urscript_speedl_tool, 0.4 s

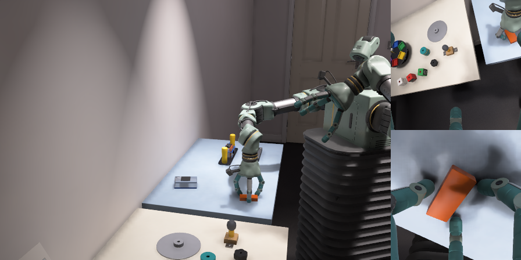R 202 668 1315, 0 100 1, 11 -1 99, 57, tips 0 -37 147, 32 18 147, -32 18 147. L 358 307 1130, -77 63 4, 7 2 100, 142, tips 0 82 147, 71 -41 147, -71 -41 147. Base. Camera 1483, 0 29 96, 100 1 0

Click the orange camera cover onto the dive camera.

speedl(in_tool([0.000, -0.001, -0.002, 0.01, 0.01, 0.02]), a=5) # right
rq_move(179) # right
set_thumb([0.000, 0.013, -0.002]) # right
set_index([-0.015, -0.010, -0.002]) # right
set_middle([0.015, -0.010, -0.002]) # right
speedl(in_tool([0.000, 0.000, 0.000, 0.00, 0.00, 0.00]), a=5) # left
rq_move(0) # left
set_thumb([0.000, 0.000, 0.000]) # left
set_index([0.000, 0.000, 0.000]) # left
set_middle([0.000, 0.000, 0.000]) # left
set_base([0.000, 0.000, 0.000])
